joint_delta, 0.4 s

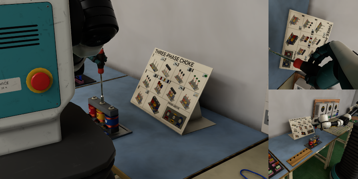R joints 54 3 42 -57 -101 16, 533 -406 279, -69 -46 -56, 63 -77 -14, 23, tips 15 25 124, 24 64 125, 6 61 125, -10 44 56, -22 42 51. Torso joints 446. Base. Camera -712 85 663, 83 -42 -35, -46 -89 -1

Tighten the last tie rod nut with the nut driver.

R435493630495542398485t504525492i497484494m499489495r500500500l501500500 B500500500
